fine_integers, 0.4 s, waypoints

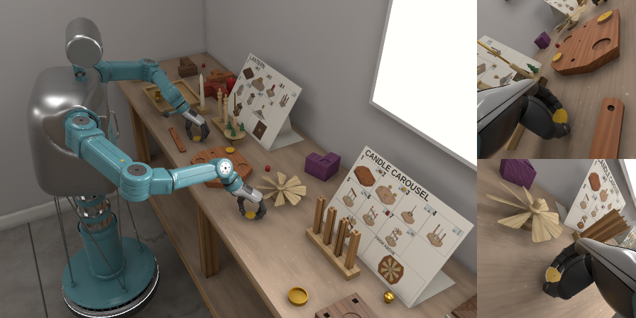R 598 -448 20, 0 1 -100, 91 -42 0, 31, tips 15 22 124, 21 68 125, 4 69 125. L 485 71 22, 0 0 -100, -91 42 0, 32, tips 15 -22 125, 21 -68 126, 4 -69 126. Base. Camera 298 -1543 1084, 18 79 -59, 97 -22 0
59798,-44826,2032,-26448,-16880,-64,3109,1534,2218,12416,2098,6774,12542,357,6879,12530,48495,7050,2155,16970,-26433,-9,3159,1499,-2177,12466,2120,-6778,12554,373,-6896,12551,0,0,0

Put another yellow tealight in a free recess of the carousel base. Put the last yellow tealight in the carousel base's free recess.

59723,-44276,5762,-26448,-16880,-64,1626,1623,3463,12182,2048,5902,12337,385,6433,12411,48422,6651,5398,16970,-26434,-9,1636,1527,-3141,12328,2084,-6193,12439,391,-6512,12449,-1,-2,0
